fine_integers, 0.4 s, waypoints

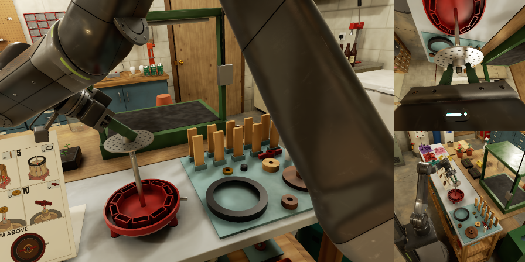R 514 298 258, 24 -64 -73, 93 35 0, 31. Base. Camera -14 273 471, 88 -24 -41, -29 -96 -7
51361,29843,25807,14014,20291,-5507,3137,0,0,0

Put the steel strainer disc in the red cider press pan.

51359,29882,12346,14008,20289,-5499,7,2,4,-2
